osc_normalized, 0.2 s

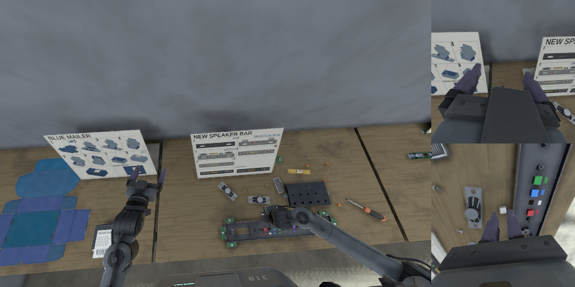R 155 -263 60, 0 0 -100, -98 -20 0, 21. L 371 252 312, 89 -6 -46, -14 -98 -15, 94. Base. Head -4 68. Camera 217 -4 946, 38 -3 -93, -7 -100 0

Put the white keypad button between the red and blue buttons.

[0.008, 0.008, -0.016, 0.000, -0.001, 0.008, 0.56, 0.000, 0.000, 0.000, 0.000, 0.000, 0.000, -1.00, 0.000, 0.000, 0.000, 0.000, 0.000]
